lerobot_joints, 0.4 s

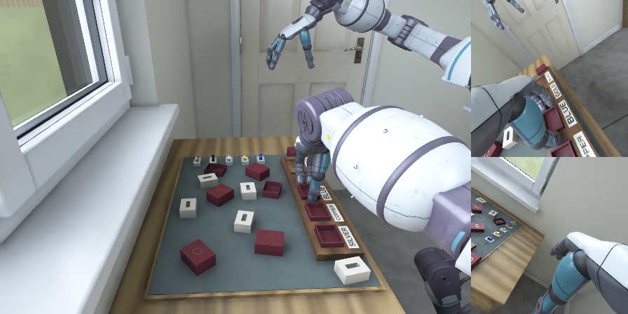R joints 81 99 -22 118 -89 73 -154, 589 -512 264, 0 0 -100, 100 0 0, 119, tips 21 -14 152, 30 130 154, 6 130 155. L joints 115 40 -77 113 97 -64 -23, 637 -20 52, 2 1 -100, 3 100 1, 58, tips 21 -19 153, 34 -97 155, 9 -97 155. Torso joints 274. Base. Camera 843 619 452, -4 -90 -44, -100 5 -1
{"right_j1.pos": 81.0, "right_j2.pos": 99.0, "right_j3.pos": -21.8, "right_j4.pos": 118.4, "right_j5.pos": -88.8, "right_j6.pos": 73.3, "right_j7.pos": -154.1, "right_grip.pos": 100, "right_thumb_x.pos": 21.3, "right_thumb_y.pos": -13.6, "right_thumb_z.pos": 151.9, "right_index_x.pos": 29.9, "right_index_y.pos": 129.6, "right_index_z.pos": 153.6, "right_middle_x.pos": 5.8, "right_middle_y.pos": 130.3, "right_middle_z.pos": 154.5, "left_j1.pos": 115.2, "left_j2.pos": 40.4, "left_j3.pos": -76.9, "left_j4.pos": 112.8, "left_j5.pos": 96.7, "left_j6.pos": -64.2, "left_j7.pos": -22.8, "left_grip.pos": 48, "left_thumb_x.pos": 21.3, "left_thumb_y.pos": -19.0, "left_thumb_z.pos": 153.5, "left_index_x.pos": 34.2, "left_index_y.pos": -96.7, "left_index_z.pos": 154.8, "left_middle_x.pos": 9.3, "left_middle_y.pos": -97.2, "left_middle_z.pos": 155.1, "t1.pos": 274.1, "forward.pos": 0.0, "left.pos": 0.0, "turn_left.pos": 0.0}

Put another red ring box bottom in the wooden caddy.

{"right_j1.pos": 81.0, "right_j2.pos": 99.0, "right_j3.pos": -21.9, "right_j4.pos": 118.4, "right_j5.pos": -88.8, "right_j6.pos": 73.3, "right_j7.pos": -154.1, "right_grip.pos": 100, "right_thumb_x.pos": 21.2, "right_thumb_y.pos": -13.5, "right_thumb_z.pos": 151.9, "right_index_x.pos": 30.0, "right_index_y.pos": 129.5, "right_index_z.pos": 153.6, "right_middle_x.pos": 5.7, "right_middle_y.pos": 130.2, "right_middle_z.pos": 154.5, "left_j1.pos": 115.9, "left_j2.pos": 39.4, "left_j3.pos": -76.0, "left_j4.pos": 111.4, "left_j5.pos": 98.2, "left_j6.pos": -65.6, "left_j7.pos": -24.1, "left_grip.pos": 53, "left_thumb_x.pos": 21.4, "left_thumb_y.pos": -17.0, "left_thumb_z.pos": 153.4, "left_index_x.pos": 34.2, "left_index_y.pos": -99.0, "left_index_z.pos": 154.8, "left_middle_x.pos": 9.3, "left_middle_y.pos": -99.6, "left_middle_z.pos": 155.1, "t1.pos": 274.1, "forward.pos": 0.2, "left.pos": 0.1, "turn_left.pos": 0.0}
